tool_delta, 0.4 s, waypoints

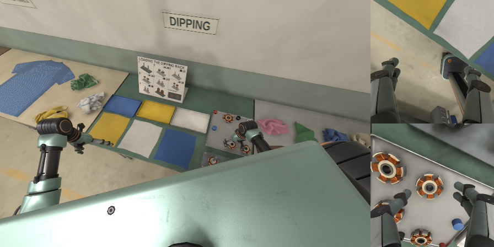R 331 819 296, -1 100 0, -99 -1 -16, 85, tips 0 -52 146, 12 51 147, -12 51 147. L -478 640 208, 0 100 0, 97 0 23, 126, tips 0 75 145, 12 -74 147, -12 -74 147. Base. Camera 874, 0 88 48, 100 0 0

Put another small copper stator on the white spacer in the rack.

R499500530500500500501t500500500i500500500m500500500 L500500500 B500500500
